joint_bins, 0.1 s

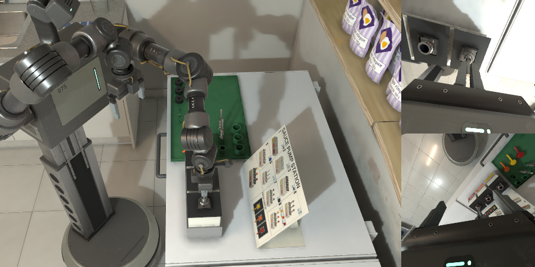R joints 136 -4 -88 112 -67 42 -145, 314 48 542, 0 0 -100, 0 100 0, 110. L joints 98 0 -122 68 -63 19 18, 603 72 252, 0 0 -100, 62 -78 0, 9. Torso joints 937. Base. Camera 1050 -587 1434, -39 55 -74, 82 58 0

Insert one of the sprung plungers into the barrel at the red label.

128 128 128 128 128 128 128 255 126 127 127 125 129 128 127 16 128 128 128 128
